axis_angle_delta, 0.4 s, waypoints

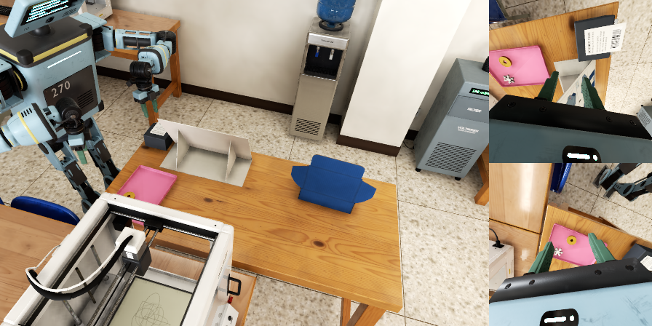R 380 -239 270, -1 0 -100, -70 71 0, 66. L 393 144 244, 13 -3 -99, 18 98 -1, 45. Base. Camera 1351 -859 1219, -30 66 -69, 88 47 6

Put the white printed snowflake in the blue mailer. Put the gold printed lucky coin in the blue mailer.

right position: 0.0 0.1 0.0; rotation: -0.80 -0.60 0.02 0.1
left position: 0.0 0.1 0.0; rotation: -0.95 -0.30 0.02 0.1
base: 0.6 -1.0 0.6
